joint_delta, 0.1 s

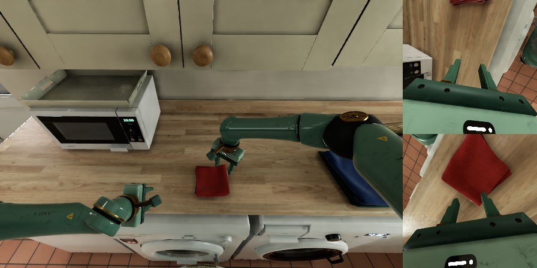R joints 78 15 -112 68 112 -73 -69, 477 -90 1002, -6 4 -100, 59 81 0, 51. L joints 46 55 -96 128 27 -76 23, 346 181 1014, 56 -15 -81, -82 0 -57, 43. Torso joints 543. Base. Head 0 46. Camera 99 0 1583, 70 0 -72, 0 -100 0

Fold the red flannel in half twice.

R494484501501480496460502 B500500500
